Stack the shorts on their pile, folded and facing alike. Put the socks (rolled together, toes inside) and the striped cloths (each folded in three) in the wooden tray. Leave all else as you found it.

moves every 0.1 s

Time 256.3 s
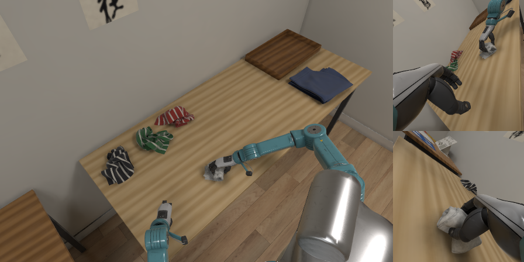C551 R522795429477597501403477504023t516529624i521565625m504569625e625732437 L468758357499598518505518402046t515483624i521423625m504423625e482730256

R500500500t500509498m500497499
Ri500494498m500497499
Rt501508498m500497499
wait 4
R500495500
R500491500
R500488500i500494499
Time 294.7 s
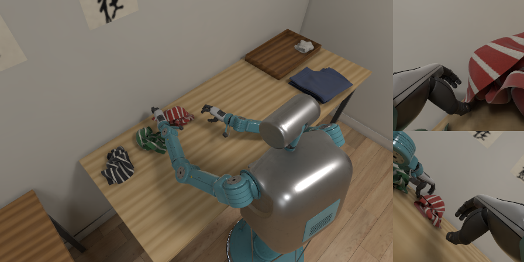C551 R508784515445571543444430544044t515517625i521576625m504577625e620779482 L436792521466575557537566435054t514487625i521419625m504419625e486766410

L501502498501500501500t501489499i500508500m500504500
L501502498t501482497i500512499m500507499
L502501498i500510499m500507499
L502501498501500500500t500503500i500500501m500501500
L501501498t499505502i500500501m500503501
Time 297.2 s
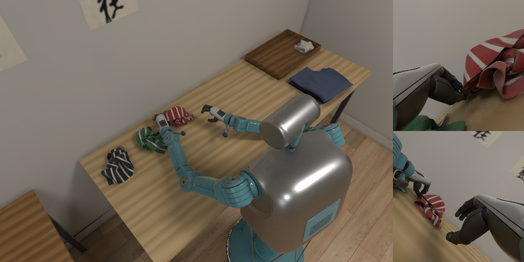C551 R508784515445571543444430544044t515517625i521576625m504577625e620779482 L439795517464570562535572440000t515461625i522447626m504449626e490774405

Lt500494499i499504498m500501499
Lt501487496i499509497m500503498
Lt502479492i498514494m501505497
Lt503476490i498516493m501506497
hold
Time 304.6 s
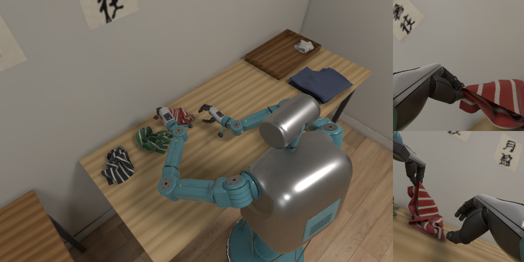C551 R502782513430561536467427560041t516519625i521575625m504575625e613753498 L446765503454565561539576449000t515457624i526451625m505454624e469758388

hold
hold
L500500500
hold
hold
L501499500
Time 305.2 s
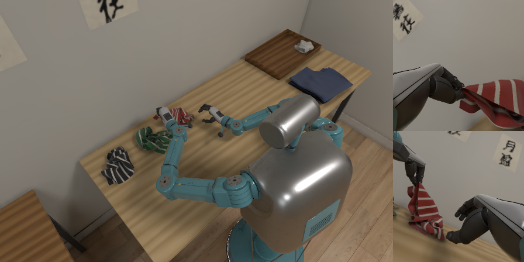C551 R502782513430561536467427560041t516519625i521575625m504575625e613753498 L446765503454565561539576448000t515457624i526451625m505454624e467754388

R500495498m500499500 L502491501
R500490497 L504482502
R500487496 L506477502
R500488496 L506477502e497488505
R500487496 L505477502e497487505
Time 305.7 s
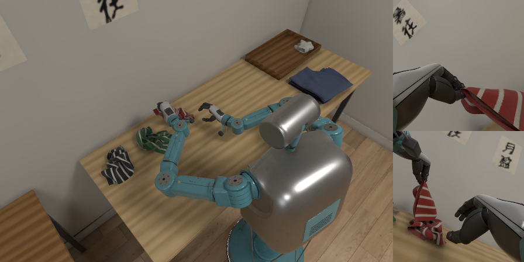C551 R502776512430561536467427560041t516519625i521575625m504574625e613751499 L448755504454565561539576448000t515457624i526451625m505454624e467751390

R500487496 L505478502e498489505
R500487496 L506478503e499491506
R500488496499500501500 L506478503e499491506
R500489496497501504500 L508477502e499490506
R500490495494501508500 L510477501e500490506
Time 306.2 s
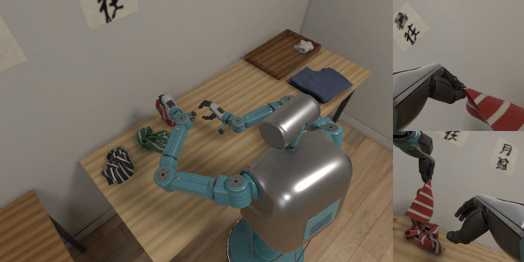C551 R502770509428560535470428562041t516519625i521575625m504574625e614749500 L452743505454565561539576448000t515457624i526451625m505454624e466745393

R500491495492501510500 L511476501e500490507
R500491496491502510500 L511476501e500490507
R500492495491502510500 L511477501e500490508
R500491494492502510500 L512476501e501489508
R501491495492502510500 L512476500e501489508
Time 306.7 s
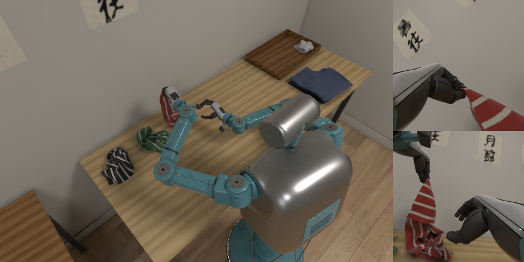C551 R502765506419551528485434574041t516519625i521575625m504574625e614753498 L458731506454565561539576448000t515457624i526451625m505454624e466740396

R501490495492502510500 L511476500e502489508
R500492495492501510500 L511477501e502489509
R500492495492501510500 L511476501e502488509
R500492495492502510500 L511476501e503488510
R500491495492502509500 L511477501e503488509
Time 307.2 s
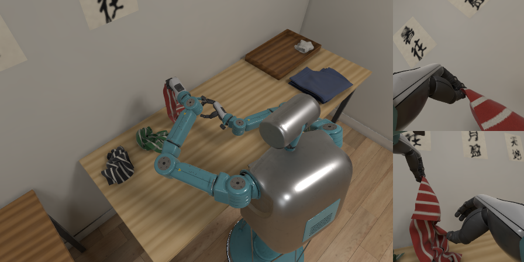C551 R502760504411539524498445584041t516519625i521575625m504574625e613757496 L464718506454565561539576448000t515457624i526451625m505454624e467734401

R500494496495501506500 L507486500
hold
hold
hold
hold
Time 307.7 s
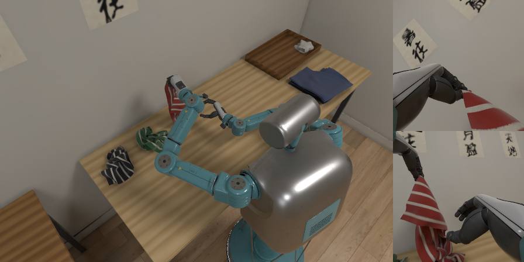C551 R502759503410537523500448585041t516519625i521575625m504574625e613758496 L465716506454565561539576448000t515457624i526451625m505454624e467732402

hold
hold
hold
hold
hold
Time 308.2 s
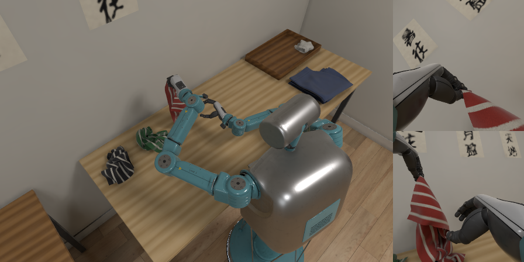C551 R502759503410537523500448585041t516519625i521575625m504574625e613758496 L465716506454565561539576448000t515457624i526451625m505454624e467732402

hold
hold
hold
hold
hold
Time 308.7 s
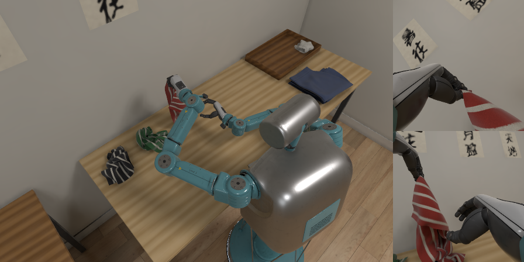C551 R502759503410537523500448585041t516519625i521575625m504574625e613758496 L465716506454565561539576448000t515457624i526451625m505454624e467732402

hold
hold
hold
hold
hold
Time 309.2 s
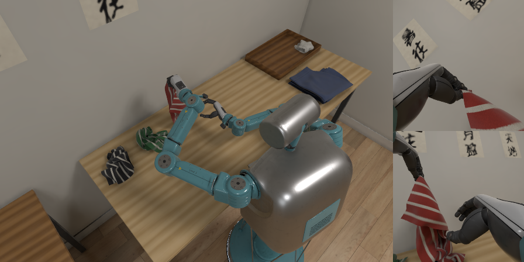C551 R502759503410537523500448585041t516519625i521575625m504574625e613758496 L465716506454565561539576448000t515457624i526451625m505454624e467732402

hold
hold
hold
hold
hold
